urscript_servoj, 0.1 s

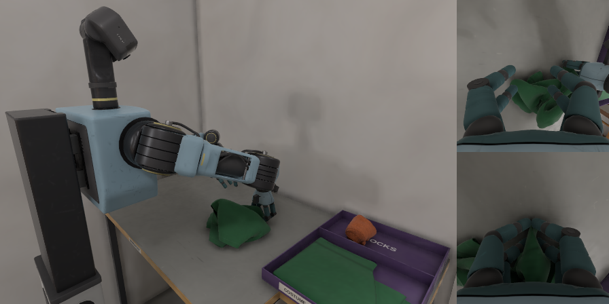R joints 68 19 -90 59 -105 73 -46, 554 -125 16, 0 0 -100, -2 -100 0, 0, tips 18 -10 128, 19 5 128, -19 8 129, -19 -10 129. L joints 54 25 -57 83 63 -77 139, 562 54 126, 18 -36 -91, 3 -93 37, 52, tips 18 34 131, 19 -34 131, -19 -34 131, -19 34 131. Torso joints 744. Base. Camera -193 -722 574, 66 70 -27, 72 -69 -3
servoj([1.1856, 0.3358, -1.5680, 1.0382, -1.8323, 1.2821, -0.8087]) # right
rq_move(255) # right
set_thumb([0.018, -0.010, 0.128]) # right
set_index([0.019, 0.005, 0.128]) # right
set_middle([-0.019, 0.008, 0.129]) # right
set_ring([-0.019, -0.010, 0.129]) # right
servoj([0.9432, 0.4400, -0.9907, 1.4494, 1.0967, -1.3404, 2.4223]) # left
rq_move(136) # left
set_thumb([0.018, 0.034, 0.131]) # left
set_index([0.019, -0.034, 0.131]) # left
set_middle([-0.019, -0.034, 0.131]) # left
set_ring([-0.019, 0.034, 0.131]) # left
set_torso([0.744])
set_base([0.000, 0.000, 0.0000])

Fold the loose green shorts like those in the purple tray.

servoj([1.1997, 0.3507, -1.5637, 1.0674, -1.8280, 1.2998, -0.7985]) # right
rq_move(254) # right
set_thumb([0.018, 0.003, 0.122]) # right
set_index([0.019, -0.013, 0.117]) # right
set_middle([-0.019, -0.013, 0.116]) # right
set_ring([-0.019, 0.012, 0.116]) # right
rq_move(137) # left
set_thumb([0.018, 0.035, 0.131]) # left
